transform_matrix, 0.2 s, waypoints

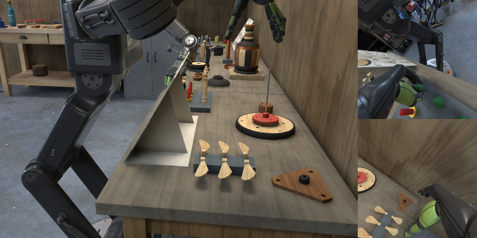R 448 -203 375, 0 0 -100, 100 0 0, 96, tips 15 -12 123, 21 106 124, 4 106 125, -13 107 122, -28 104 102. L 182 336 70, 0 0 -100, 50 87 0, 19, tips 15 -29 124, 24 -62 126, 7 -62 125, -10 -41 61, -21 -40 55. Base. Camera 362 -1007 464, -11 93 -36, 99 12 1
right matrix: 0.001 1.000 -0.002 0.448 1.000 -0.001 -0.001 -0.203 -0.001 -0.002 -1.000 0.375; gripper: 0.096; thumb: 0.015 -0.012 0.123; index: 0.021 0.106 0.124; middle: 0.004 0.106 0.125; ring: -0.013 0.107 0.122; little: -0.028 0.104 0.102
left matrix: -0.867 0.498 -0.001 0.182 0.498 0.867 -0.002 0.336 0.000 -0.002 -1.000 0.070; gripper: 0.019; thumb: 0.015 -0.029 0.124; index: 0.024 -0.062 0.126; middle: 0.007 -0.062 0.125; ring: -0.010 -0.041 0.061; little: -0.021 -0.040 0.055
base: 0.000 0.000 0.000

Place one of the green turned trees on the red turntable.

right matrix: 0.001 1.000 -0.001 0.448 1.000 -0.001 -0.001 -0.203 -0.001 -0.001 -1.000 0.375
left matrix: -0.867 0.498 -0.002 0.182 0.498 0.867 -0.001 0.336 0.001 -0.002 -1.000 0.075; gripper: 0.004; thumb: 0.016 -0.034 0.123; index: 0.023 -0.058 0.125; middle: 0.007 -0.060 0.124
